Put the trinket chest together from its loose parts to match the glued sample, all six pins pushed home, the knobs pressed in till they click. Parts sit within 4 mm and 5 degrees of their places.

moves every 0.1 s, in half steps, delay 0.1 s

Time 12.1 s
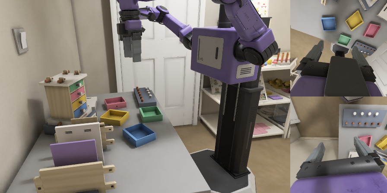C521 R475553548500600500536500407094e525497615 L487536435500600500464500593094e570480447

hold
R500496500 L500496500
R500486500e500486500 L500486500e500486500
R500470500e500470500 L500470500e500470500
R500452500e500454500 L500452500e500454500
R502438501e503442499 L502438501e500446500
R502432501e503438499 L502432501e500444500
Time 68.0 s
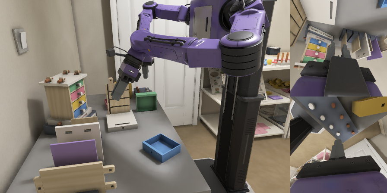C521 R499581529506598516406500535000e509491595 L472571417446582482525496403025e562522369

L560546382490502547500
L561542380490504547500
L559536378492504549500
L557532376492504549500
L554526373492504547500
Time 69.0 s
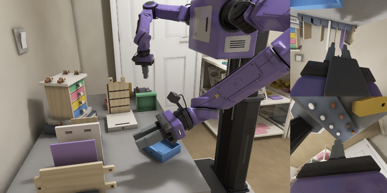C521 R499581530506598516406500535000e509491595 L491583365406527478522499402025e595504362

L468514399494512537500
L453514429496510526500
L456508460497504516500
L471504481
hold
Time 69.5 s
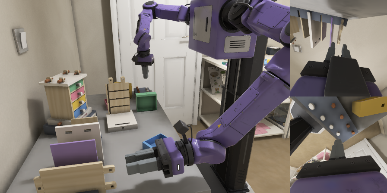C521 R499581529506598516406500535000e509491595 L485586350402509484516500401025e588514363

L494498499
L498498500500500500500
hold
hold
hold
L482502499
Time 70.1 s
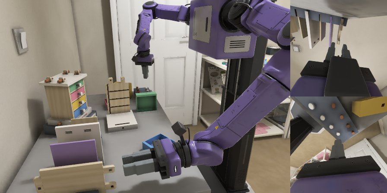C521 R499581529506598516406500535000e509491595 L484586350402508483517500401025e588514363

L462504496
L444506493
L443506490
L455504492
L472502495
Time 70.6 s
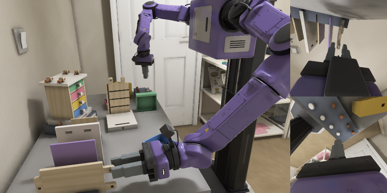C521 R499581529506598516406500535000e509491595 L475587349402508484516500401025e583518364

hold
hold
hold
L500500500502500500475
hold
hold
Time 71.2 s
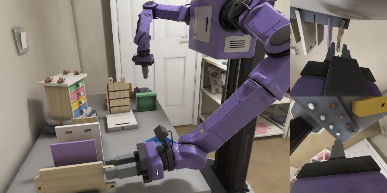C521 R499581529506598516406500535000e509491595 L473587348402508483517500401011e582519364

hold
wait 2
L500476502
L500452502498500500500
L498418500494500499500
L496396499488498498500
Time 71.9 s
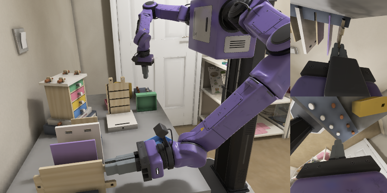C521 R499581529506598516406500535000e508491595 L473583349402509483517500401008e585515363

L491376505481496495500
L484366513473494493500
L475364530467496492500
L465372551465496490500
L458390578467500488500
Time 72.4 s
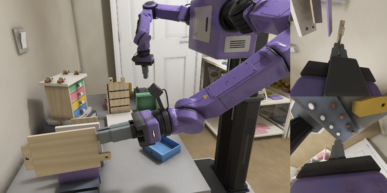C521 R499581529506598516406500535000e508491595 L470559351403511479520484403008e593504362

L457408600472500485500
L458428617481502481500
L462440627488502478500
L469450633497502471500
L477456636501500468500
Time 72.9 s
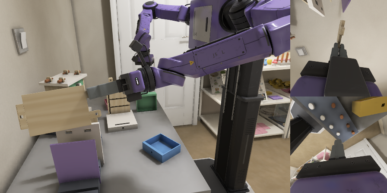C521 R499581529506598516406500535000e508491595 L462542371405519476517467407008e590504362

L485464637509500461500e434530505
L491468634511500457500
L499476626516498454500
L503482614518498452500
L505488602520496453500
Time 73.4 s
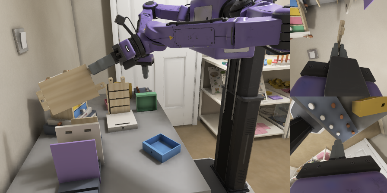C521 R499581530506598516406500535000e508491595 L459535398414546477510470405008e574510363

L507494590520494453500
L509500581520492455500
L512506573520492455500
L513512565520490455500
L514518559518490454500e425496538
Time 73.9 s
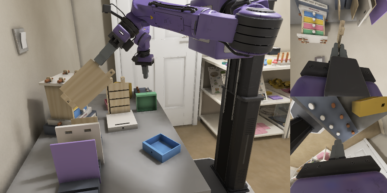C521 R499581530506598516406500535000e508491595 L461534415435574482506481402008e556509369

L513524553518488454500
L512528547518488454500
L513534543518488456500
L514538539518486456500
L515544533518486454500
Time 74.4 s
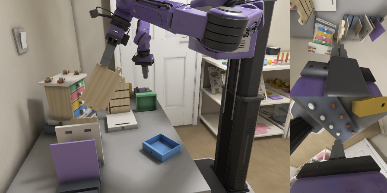C521 R499581530506598516406500535000e509491595 L464540425463592489510492401008e543509377

L513548529516486454500
L514554525516486454500
L512558522516486456500
L511562518513486460500
L510564514510488465500
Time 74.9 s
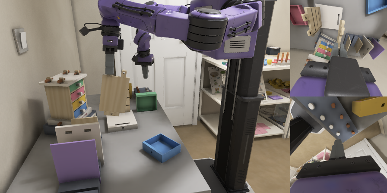C521 R499581530506598516406500535000e509491595 L466550431495600498518499402008e535510384

L507550509506492479500
L503532505
hold
hold
hold
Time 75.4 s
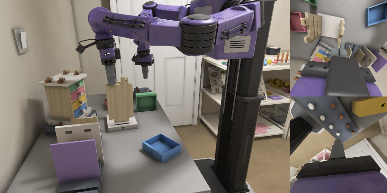C521 R499581530506598516406500535000e509491595 L467558432507600501523499403008e533513386

L500498500500500498500
hold
hold
hold
L502504500
